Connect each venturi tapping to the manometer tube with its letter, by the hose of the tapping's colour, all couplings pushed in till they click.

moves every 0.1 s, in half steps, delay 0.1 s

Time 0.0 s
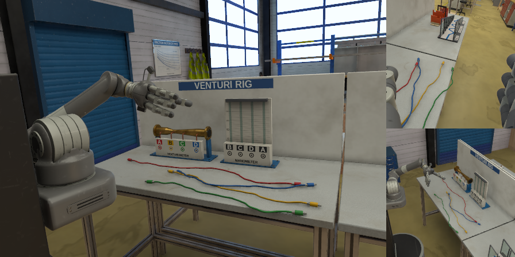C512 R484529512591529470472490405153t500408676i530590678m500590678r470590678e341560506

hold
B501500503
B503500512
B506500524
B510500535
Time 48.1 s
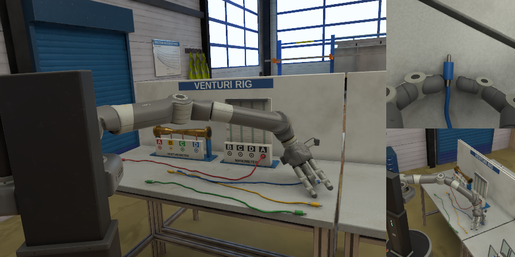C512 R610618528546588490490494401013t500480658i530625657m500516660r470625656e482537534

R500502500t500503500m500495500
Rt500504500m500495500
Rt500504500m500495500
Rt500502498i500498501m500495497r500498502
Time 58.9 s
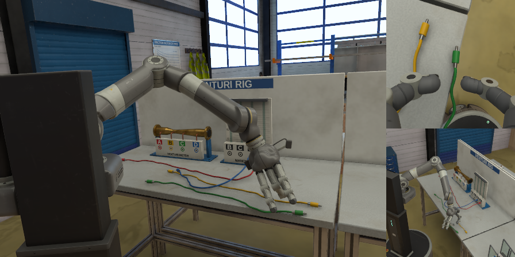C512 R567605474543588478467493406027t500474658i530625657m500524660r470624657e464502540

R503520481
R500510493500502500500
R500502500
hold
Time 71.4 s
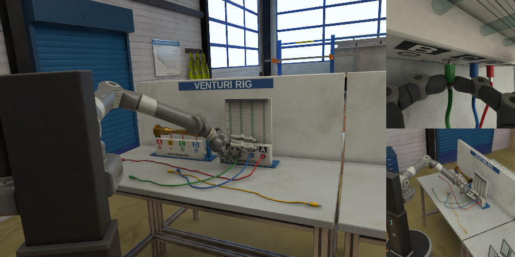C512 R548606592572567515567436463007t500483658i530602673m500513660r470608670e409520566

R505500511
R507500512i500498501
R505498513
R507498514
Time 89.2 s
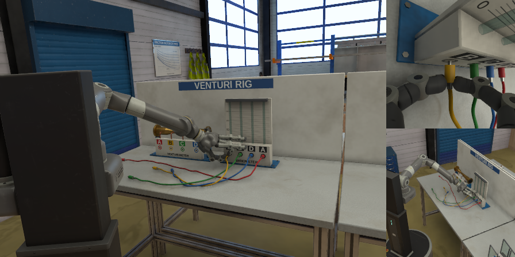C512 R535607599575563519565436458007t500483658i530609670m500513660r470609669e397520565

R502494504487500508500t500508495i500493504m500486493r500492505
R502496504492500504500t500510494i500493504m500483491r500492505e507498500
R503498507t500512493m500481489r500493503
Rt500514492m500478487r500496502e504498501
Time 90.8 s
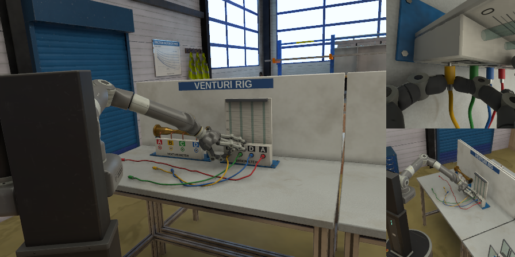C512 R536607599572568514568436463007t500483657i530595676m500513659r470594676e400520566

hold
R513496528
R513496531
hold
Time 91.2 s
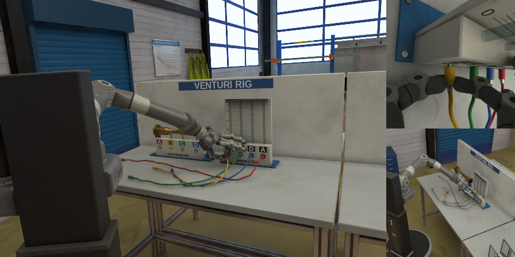C512 R537607600572568514568436463007t500483657i530595676m500513659r470594676e400520566

hold
R505496521497498493500
R501496513495498487500
R499496509493500486500
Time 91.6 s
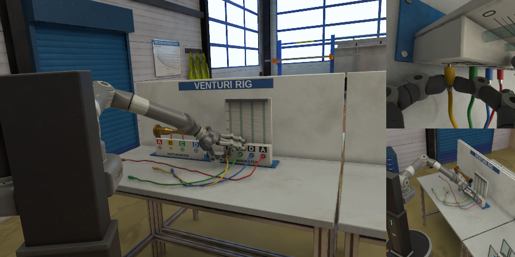C512 R536607600575565513565432465007t500483657i530595676m500513659r470594676e398522566

R498496506493500486500
R500496510
R501498513
R504496515
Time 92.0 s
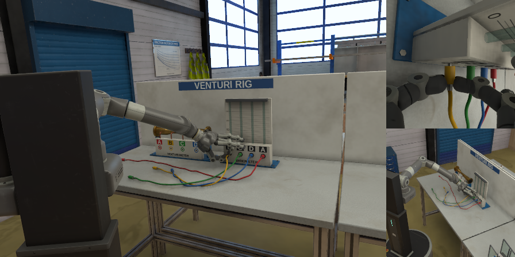C512 R536607599579561510561428467007t500483657i530595676m500513659r470594676e393529566

R505496518
R507496519
R507496522
R509496523
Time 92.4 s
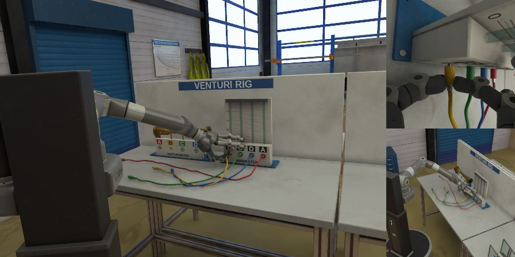C512 R536607600579561510561428467007t500483657i530595676m500513659r470594676e393530566

R511496527
R511496527
R510498521
hold
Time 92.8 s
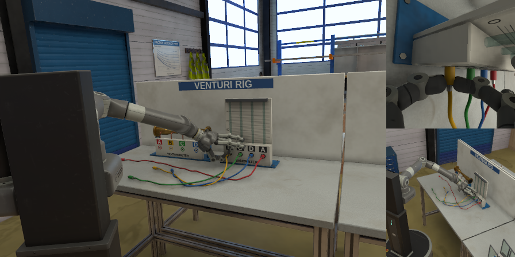C512 R537606601579561510561428467007t500483657i530595676m500513659r470594676e394531567

hold
R505498513
R501498506
R499498502
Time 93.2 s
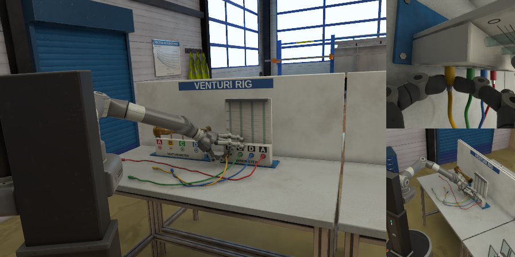C512 R536606600579561511560427467007t500483657i530595676m500513659r470594676e393530566

R498498499t500513493m500479488
R499498502t500505497m500492496
R501498503t500499500m500500499
R501498506t500498500m500502500
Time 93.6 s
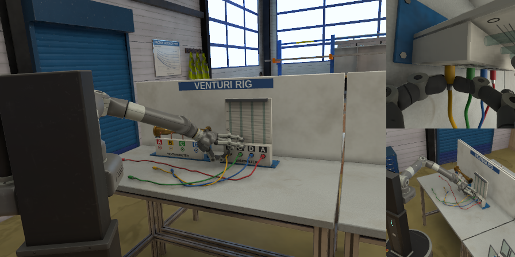C512 R536606600579561511560427467008t500482658i530595676m500513659r470594676e393530566

R502500504t500496500m500503500
Rt500496500m500504500
Rt500492500i500514492m500509500r500515492
Rt500494500i500519489r500517491
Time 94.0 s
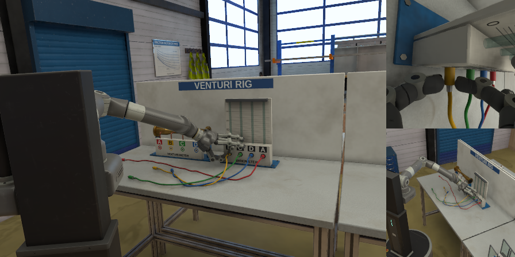C512 R536606601579561511560427467017t500478658i530597675m500518659r470597675e393530566

Rt500496500i500520488m500506501r500517490
Rt500499500i500517488r500516489
R494496498i500512491r500514489
R484488499
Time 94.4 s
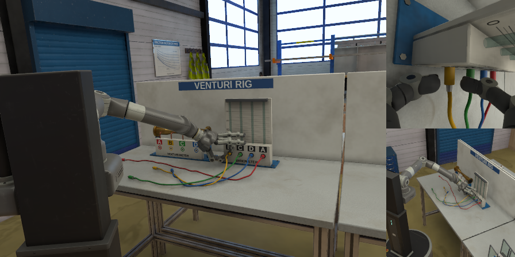C512 R536606601579561511560427467027t500474657i530620661m500524660r470618662e393529566

R472478495i500504496r500506495
R458470491499496504500i500502498
R451470486500490510500r500502499e486402478
R448476484502486518500e503384471
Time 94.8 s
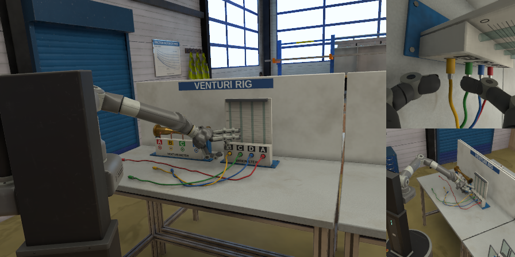C512 R527600599576563514564430469027t500474658i530624657m500524660r470624657e388517563

R446480483503482521500e508394467
R439484480503480524500e504400462
R426486477502478526500e502406458
R417490473503476528500e500414454
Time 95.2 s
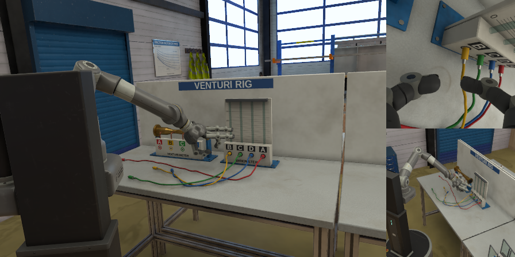C512 R513597595562574526579442479027t500474658i530625657m500524660r470625657e389495555

R411496471503474528500
R409502470503474528500
R409506470504474529500
R414510471503476531500
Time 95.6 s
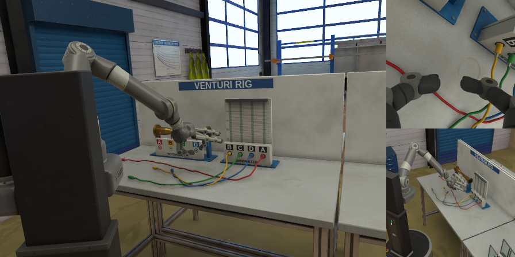C512 R492597589539584539592460494027t500474658i530625657m500524660r470625657e389479544

R421516471501476530500
R429520474501474530500
R434524477503474531500
R447526481503476528500
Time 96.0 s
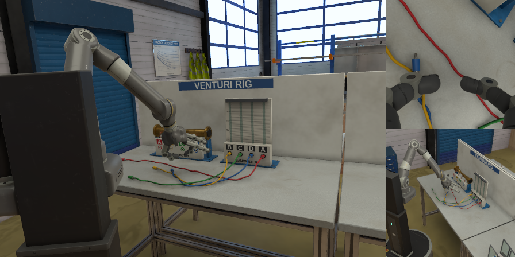C512 R475601584513588545597480511027t500474658i530625657m500524660r470625657e398470538

R462526484502478526500
R476528489502484518500
R486530493499492512500
R491522496
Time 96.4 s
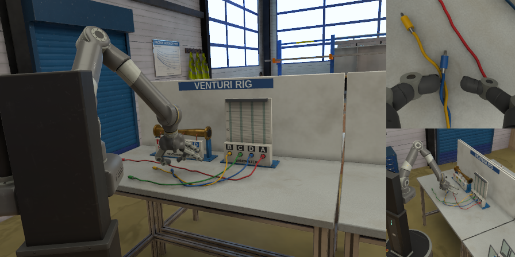C512 R469607581495588547597493522027t500474658i530625657m500524660r470625657e407472540

hold
hold
hold
R499502504500510500500t500501500m500499500
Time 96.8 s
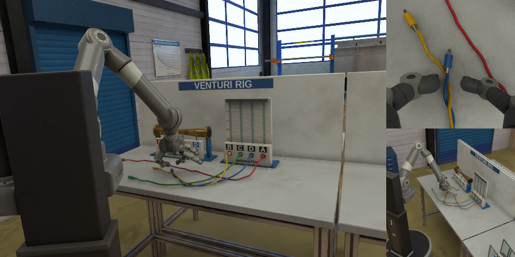C512 R468608581495588547597494523027t500474658i530625657m500524660r470625657e407472541

R496506509500520500500t500502500i500498502m500497499r500499501
R494508513500528500500t500501500i500500501m500499500r500500499
R494508515500534500500r500500499
R494508515501534498500r500501499
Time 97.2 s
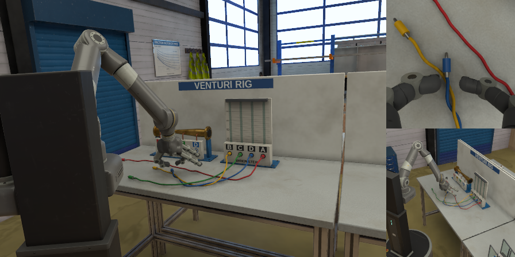C512 R468609584504588547600494502024t500475658i530625657m500522660r470624658e401474542

R493510517501534498500
R492514519500536500500i500501499
R494518520500534500500r500499501
R498526521500524500500
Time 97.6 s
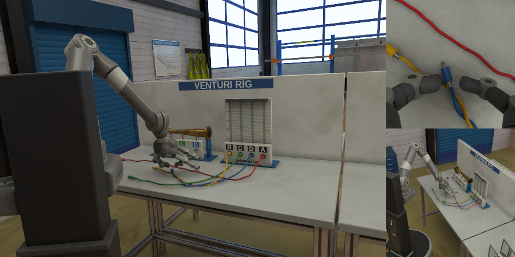C512 R467613588516588544597494476024t500475658i530623658m500522660r470625656e391477544

R499532519501514498500t500504500m500496500
R502528511499508497500t500505500m500495500
R502520504m500495500
R500510500t500504500m500495500
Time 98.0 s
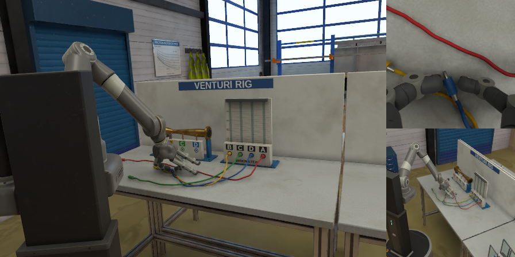C512 R467618590520588543595494469017t500478658i530623658m500518660r470625657e388484548

R501506498500498500500t500504500m500495500
Rt500499500m500495500
Rt500502499i500501499m500495498r500499501
Rt500510495i500498502m500485491r500494505
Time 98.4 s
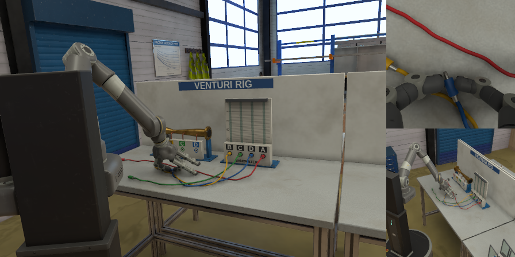C512 R467618590519588543595494469013t500479658i530623658m500514660r470625657e389484548

Rt500517491i500494505m500476484r500493506
Rt500519490i500491507m500474483r500493506
Ri500490507r500493506
Rt500518490i500493505r500493506
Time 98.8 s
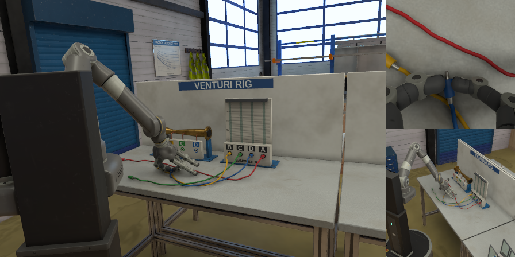C512 R467618590520588543595493469007t500481658i530612668m500511658r470623658e388484548

Rt500519489i500497502m500475483r500492506
hold
R499504504
R498504513500490500500
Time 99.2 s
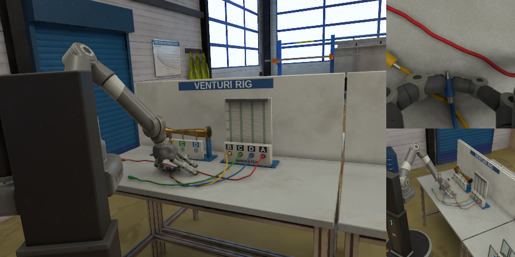C512 R467618590520588543595493469007t500482658i530605672m500511659r470622659e388484548

R497502522501484498500t500519489i500503498m500473482r500492506
R497502529501478498500
R496502534501476496500t500519488r500492506
R498502535501474496500
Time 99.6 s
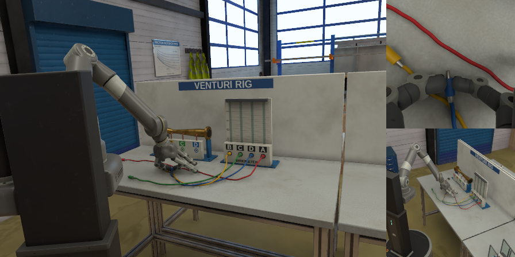C512 R467618596517588545598490483006t500482658i530605672m500512660r470617663e390485549

R496502534499476497500t500519488i500502498m500472481r500492505
R497504529499480497500r500492505
R497502522501484498500t500518489i500505497m500474482r500495504
R498504513501492498500t500510494i500510493m500485490r500500501
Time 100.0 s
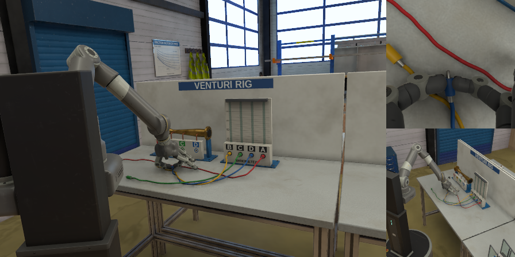C512 R466618601512588546599488497006t500482658i530603673m500512660r470612667e392486550

Rt500498499i500519486m500502497r500510493
Rt500492499i500515489m500511500r500512491
Rt500491500m500513501r500512490
Rt500490501m500512502r500506495
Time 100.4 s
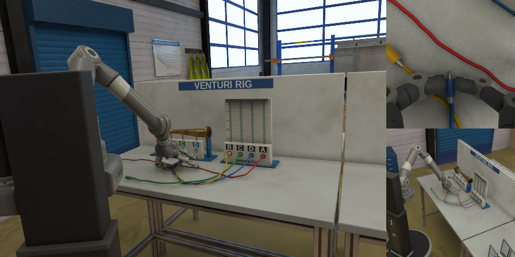C512 R466618602512588547599488498017t500479657i530618663m500520659r470623658e392486551

Rt500491501i500505496m500505501
Rt500492501i500505495m500501500r500503498
Ri500504496m500499500r500502498
Rt500495502i500504496r500501499
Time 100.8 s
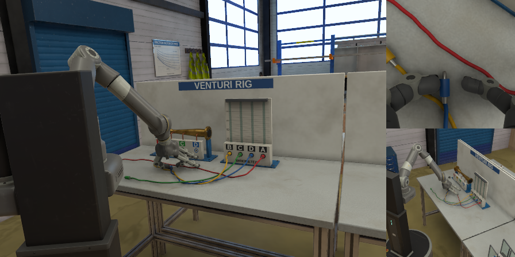C512 R466618602511588547599488498029t500473656i530621660m500525660r470624657e392486551

Ri500503497m500499500
Rt500497502
Rt500498502
R497504501t500499502i500503497
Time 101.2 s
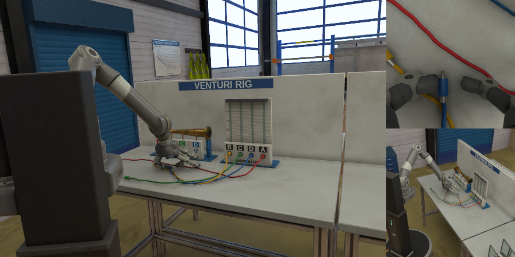C512 R466618602511588547599488498029t500472657i530620661m500524660r470625657e393486551

hold
R497504498500500500500t500500502i500503497
R494506494501502503500i500503497
R493506488499504504500t500500502i500503497
R492506483499504504500i500503497
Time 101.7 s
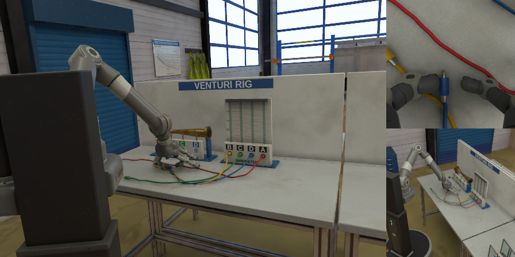C512 R465618601510588547600491497027t500473658i530618663m500524660r470625657e393485550

R493508481499504504500t500500501i500503497
R495508479499504504500i500504496
R497508479r500497502
R498508482501502503500i500506495r500496504
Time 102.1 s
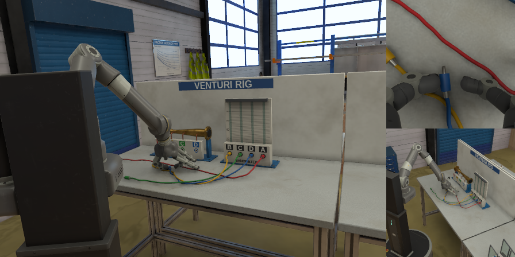C512 R464618598509588547600493494027t500474659i530615665m500524660r470628654e393484549

R498508484t500499500r500495504
Rt500500499r500495505
Ri500505496r500494506
Ri500505496r500493506
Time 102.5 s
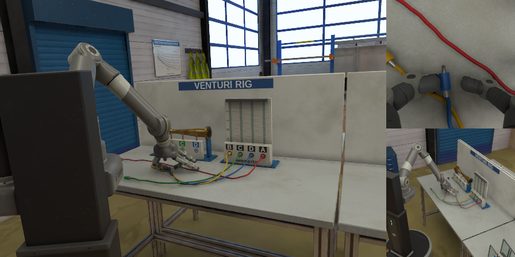C512 R464618596509588547600493493027t500474658i530618663m500524660r470628654e393484549

Ri500505496
Ri500505496
R499508497r500498502
Rt500501500
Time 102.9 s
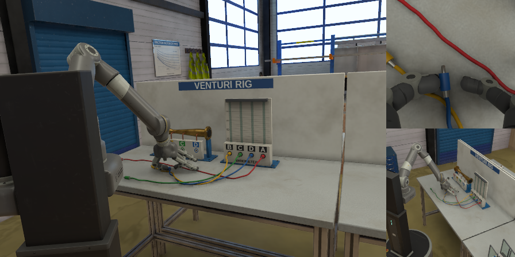C512 R464618596510588546599492493027t500473658i530623658m500524660r470624657e392484549

Ri500502498r500499501
Rr500497501
Rr500497501
Rt500501500r500497501
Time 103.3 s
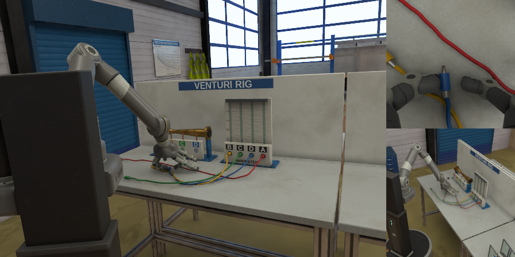C512 R464618596510588546599492493027t500474658i530623659m500524660r470625657e393484549

R500508493501500506500r500499499
R501508484501498506500r500501498
R501508474501496506500r500502496
R501506469501496503500r500504495
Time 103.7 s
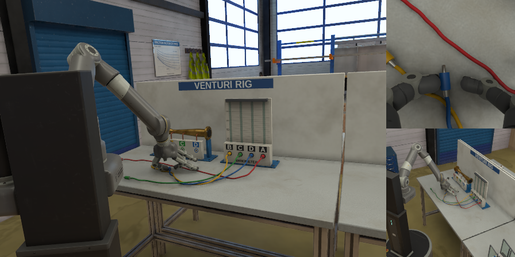C512 R464618595509588547600492495027t500474658i530623659m500524660r470625657e393483549

R502506468501496503500r500505493
R502506468501496503500r500506492
R504506469501496503500r500507491
R502504472502494501500r500507491
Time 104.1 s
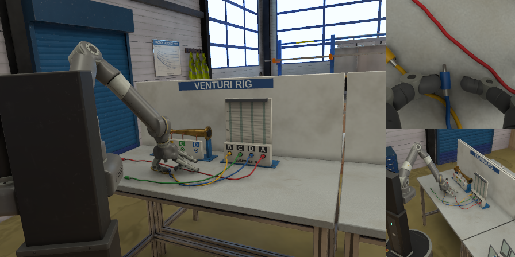C512 R465618589508588547600492499026t500474658i530623659m500524660r470626655e395482549

R501500481500496500500r500507491
R501492491r500507491
R501486498r500501499
R501482503r500499502
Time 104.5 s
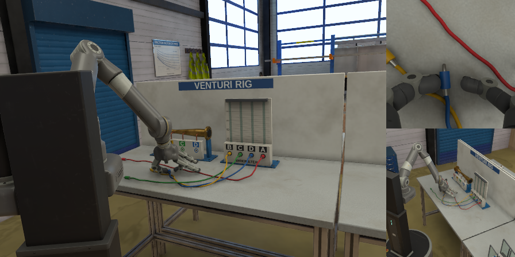C512 R465617586507588547600492501026t500474658i530623659m500524660r470630652e396480547

R501486503r500498503
Rr500497503
hold
R500500500
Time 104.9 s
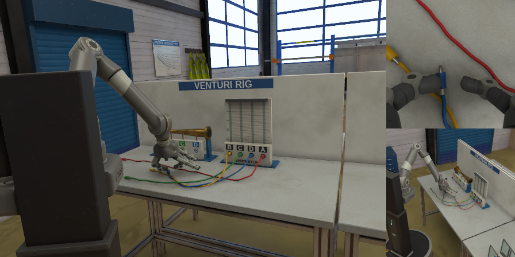C512 R465615586507588547600492501026t500475658i530623659m500524660r470627655e396479546

hold
hold
R499500502
R494502501500508500500
